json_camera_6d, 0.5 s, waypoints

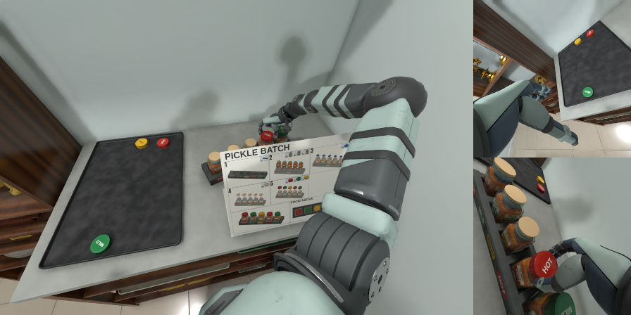R 134 -99 782, -1 66 75, -81 -44 38, 48, tips 12 9 105, 20 70 106, 6 70 105, -8 34 51. L -382 185 261, 0 66 75, 62 59 -51, 81, tips 13 10 103, 18 -89 104, 3 -89 105, -11 -90 102. Base. Head -39 49. Camera 640, 0 -66 -75
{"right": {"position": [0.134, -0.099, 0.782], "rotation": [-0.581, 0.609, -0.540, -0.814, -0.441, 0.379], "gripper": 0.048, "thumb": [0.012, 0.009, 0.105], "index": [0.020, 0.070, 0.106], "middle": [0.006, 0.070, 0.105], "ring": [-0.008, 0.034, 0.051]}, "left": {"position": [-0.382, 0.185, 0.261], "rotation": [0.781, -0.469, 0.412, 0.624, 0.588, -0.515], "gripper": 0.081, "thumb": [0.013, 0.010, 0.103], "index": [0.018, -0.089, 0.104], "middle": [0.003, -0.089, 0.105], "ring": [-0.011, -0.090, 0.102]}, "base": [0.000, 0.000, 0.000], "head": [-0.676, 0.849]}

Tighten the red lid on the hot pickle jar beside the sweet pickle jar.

{"right": {"position": [0.134, -0.099, 0.782], "rotation": [-1.000, -0.016, 0.009, 0.018, -0.750, 0.661], "gripper": 0.033, "thumb": [0.014, 0.031, 0.101], "index": [0.019, 0.057, 0.104], "middle": [0.005, 0.058, 0.102], "ring": [-0.008, 0.035, 0.048]}, "left": {"position": [-0.383, 0.185, 0.261], "rotation": [0.781, -0.469, 0.411, 0.624, 0.588, -0.515], "gripper": 0.081, "thumb": [0.013, 0.010, 0.103], "index": [0.018, -0.089, 0.104], "middle": [0.003, -0.089, 0.105], "ring": [-0.011, -0.090, 0.102]}, "base": [0.000, 0.000, 0.000], "head": [-0.674, 0.849]}
